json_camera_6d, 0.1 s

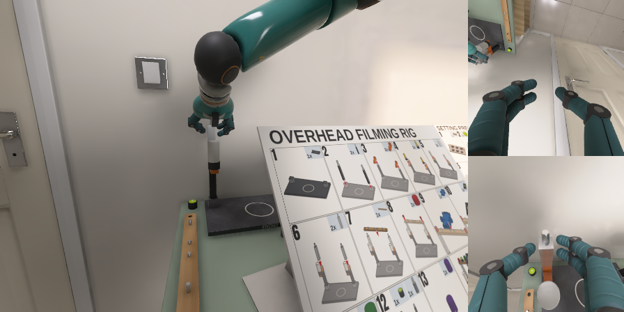R -64 -75 483, -17 31 94, 98 -5 19, 32, tips 0 -25 146, 12 24 147, -12 24 147. L -336 -303 184, -15 82 55, -93 7 -35, 28, tips 0 23 145, 12 -22 147, -12 -22 147. Base. Head -46 11. Camera 268, 0 -98 -18
{"right": {"position": [-0.064, -0.075, 0.483], "rotation": [-0.106, -0.949, 0.296, 0.980, -0.050, 0.191], "gripper": 0.032, "thumb": [0.000, -0.025, 0.146], "index": [0.012, 0.024, 0.147], "middle": [-0.012, 0.024, 0.147]}, "left": {"position": [-0.336, -0.303, 0.184], "rotation": [0.323, 0.570, -0.755, -0.935, 0.067, -0.349], "gripper": 0.028, "thumb": [0.000, 0.023, 0.145], "index": [0.012, -0.022, 0.147], "middle": [-0.012, -0.022, 0.147]}, "base": [0.000, 0.000, 0.000], "head": [-0.800, 0.184]}

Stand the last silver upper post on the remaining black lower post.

{"right": {"position": [-0.064, -0.083, 0.482], "rotation": [-0.106, -0.949, 0.296, 0.980, -0.050, 0.191], "gripper": 0.032, "thumb": [0.000, -0.025, 0.145], "index": [0.012, 0.024, 0.147], "middle": [-0.012, 0.024, 0.147]}, "left": {"position": [-0.336, -0.303, 0.184], "rotation": [0.323, 0.570, -0.755, -0.935, 0.067, -0.349], "gripper": 0.028, "thumb": [0.000, 0.023, 0.145], "index": [0.012, -0.022, 0.147], "middle": [-0.012, -0.022, 0.147]}, "base": [0.000, 0.000, 0.000], "head": [-0.798, 0.185]}
